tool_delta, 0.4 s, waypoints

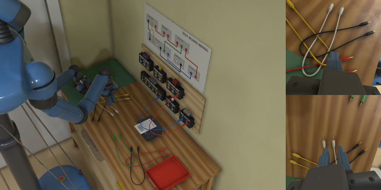R -193 1312 1348, 12 99 -10, -65 0 -76, 22. L -339 1392 1475, 51 76 -39, -61 0 -79, 0. Base. Camera 1437, 0 68 73, 100 0 0

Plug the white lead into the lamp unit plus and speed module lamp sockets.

R475495543497520513500 L500500499500500500500 B500500500
